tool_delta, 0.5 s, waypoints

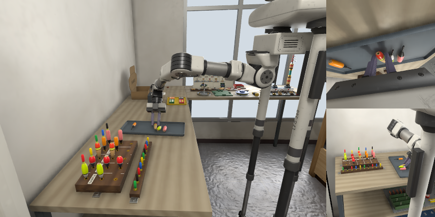R -54 433 999, -6 83 -55, 99 -1 -12, 23. Base. Camera 457, -1 32 95, 100 2 0

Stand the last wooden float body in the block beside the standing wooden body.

R501500502500500500491 B500500500
